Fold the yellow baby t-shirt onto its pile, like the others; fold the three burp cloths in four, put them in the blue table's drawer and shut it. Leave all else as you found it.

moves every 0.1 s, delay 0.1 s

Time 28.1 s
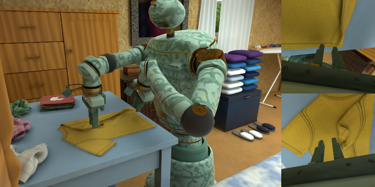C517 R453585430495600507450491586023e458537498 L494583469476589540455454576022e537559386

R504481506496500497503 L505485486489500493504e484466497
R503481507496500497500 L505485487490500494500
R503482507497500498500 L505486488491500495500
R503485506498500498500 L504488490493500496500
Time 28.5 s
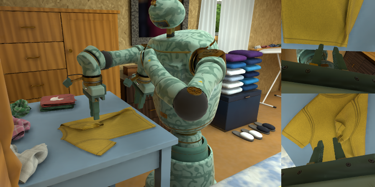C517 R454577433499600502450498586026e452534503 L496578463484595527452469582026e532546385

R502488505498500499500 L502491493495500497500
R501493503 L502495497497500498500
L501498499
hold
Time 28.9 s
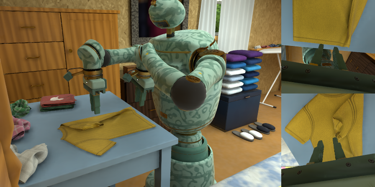C517 R455574434500600500450500587026e451533505 L497575461487597523451474583026e531541384

hold
R497499508 L506498490498501499500
R493498517 L512496477497501498500
R490497526 L518494463495500498500e537492483
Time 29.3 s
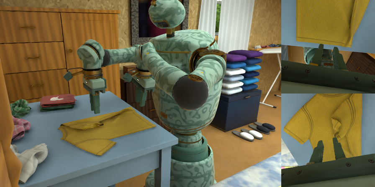C517 R453574437500600500450500586026e448533508 L499575457489597521451477584026e535539382

R491497532 L520494453493500497500e545491482
R494497535 L519495450492500496500e546489485
R497498533 L515495451492500495500e541490489
R502499530 L511495455492500495500
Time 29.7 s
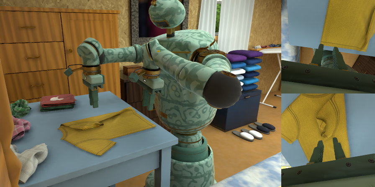C517 R451573450500600499450500587026e439532520 L507572437493599511450487586026e554535376

R506499526501500499500 L506497459492500495500
R511499521 L501498465492501496500
R516499517 L495499468493501497500
R524500516e497498507 L486500469496500498500
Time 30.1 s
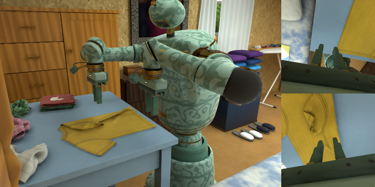C517 R455573459500600499450501586026e436531528 L507572422499600501451498587026e561533375

R530501516e499498503 L477501469
R537502517e500497501 L467502467
R540502517e501494499 L461502466
R541503516e502495495 L460504468
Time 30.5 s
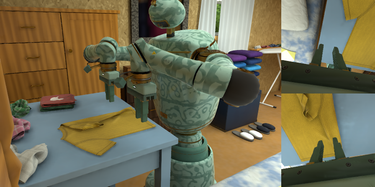C517 R467573465500600500450500587026e435531529 L497572410500600501450499587026e559534375

R540503513e504495491 L460504470
R536504508e505497488 L465504477
R531504501e508499483 L471505483
R531506490 L475507491
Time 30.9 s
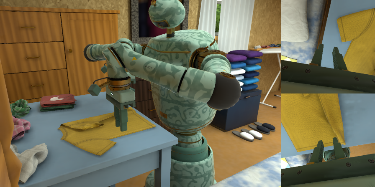C517 R484575470500600500450500587026e438529524 L481574398501600501450500587026e547538377

R533507479 L475508496
R536508469e525504460 L476510501
R538510464e530508457 L477512504
R535513463e531511461 L480515505499500501500
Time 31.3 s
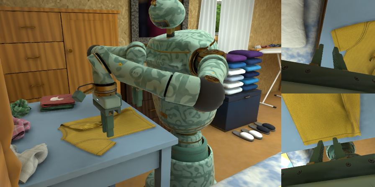C517 R498579458500600501450499587026e447530509 L471578397500600501450500587026e539541381

R530515466e529514468 L483518505
R522518473497500499500 L488521504
R515522481496500498500 L493523504
R509522487496500498500 L496522503e498519505
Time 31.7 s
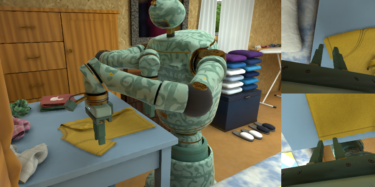C517 R508587447501600499450502587026e457537499 L466587398500600500450500587026e534547383

R505519492496500498500 L497518501
R502511496 L499511500
L500503501
hold
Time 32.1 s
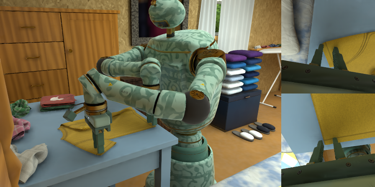C517 R509592445503600496450505586026e458542499 L465592398500600500450500587026e534551385

hold
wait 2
R501500502502500501500 L501500500
R500501503505500503500 L502501500
R500502503506500504500 L502502501
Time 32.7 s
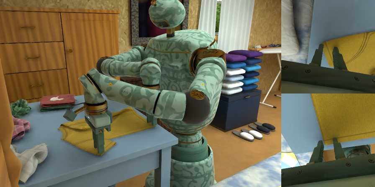C517 R509592445503600497450504586026e458542499 L465592398500600500450500587026e534551384

R500502502 L502503501
R500502501 L501503501
R500502501 L500502500
R500503500 L500502500
